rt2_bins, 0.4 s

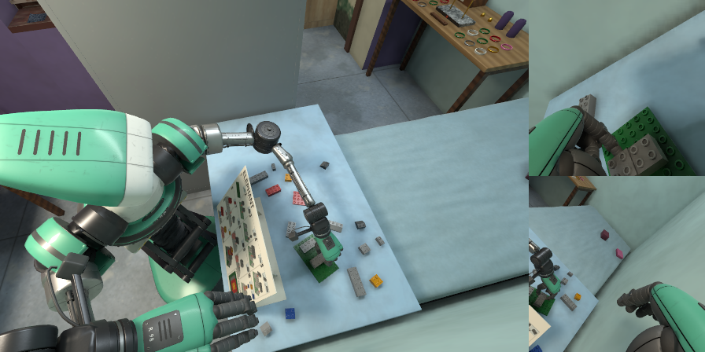R 521 -111 1257, 18 8 -98, 56 81 16, 96, tips 15 -12 123, 21 106 124, 4 106 125, -13 107 122, -28 104 102. L 646 227 749, 2 2 -100, -90 43 -1, 16, tips 16 -24 124, 16 -65 126, 6 -45 63, -10 -43 56, -22 -42 51. Base. Camera 605 -72 1697, -30 43 -85, 84 54 -3

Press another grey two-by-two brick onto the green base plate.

0 128 128 128 128 128 128 0 128 128 128 128 128 128 128 128 128 128 128 128 128 128 128 128 128 126 128 127 128 253 127 137 132 127 119 132 128 128 128 128 128 128 128 128 128 128 128 128
